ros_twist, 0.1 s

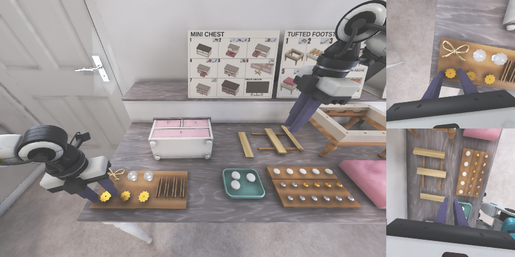R 471 -320 212, 1 0 -100, -100 0 -1, 17. L 325 298 30, 0 0 -100, 30 -95 0, 48. Base. Head 0 42. Camera 154 0 486, 74 0 -67, 0 -100 0

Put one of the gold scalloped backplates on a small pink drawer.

right_twist: {linear: {x: 0.000, y: 0.000, z: 0.000}, angular: {x: 0.00, y: 0.00, z: 0.00}}
right_gripper: {position: 0.017}
left_twist: {linear: {x: -0.002, y: 0.002, z: -0.008}, angular: {x: 0.00, y: 0.00, z: 0.00}}
left_gripper: {position: 0.048}
cmd_vel: {linear: {x: 0.000, y: 0.000}, angular: {z: 0.00}}
head: {pan: 0.00, tilt: 0.00}
